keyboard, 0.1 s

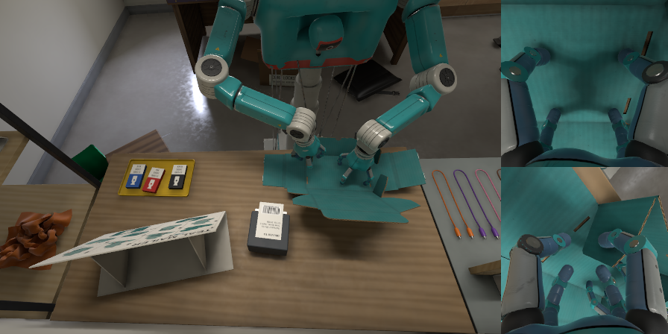R 157 746 488, 25 96 10, 97 -25 -4, 45, tips 0 -29 123, 30 0 123, 0 29 123, -29 0 123. L 312 795 445, 0 100 -1, 76 1 64, 96, tips 0 55 123, 55 0 123, 0 -55 123, -54 0 123. Base. Camera 810, -6 85 52, 100 7 0

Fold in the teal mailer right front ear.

R> d11 f4 w4 i2 j1 L> x1
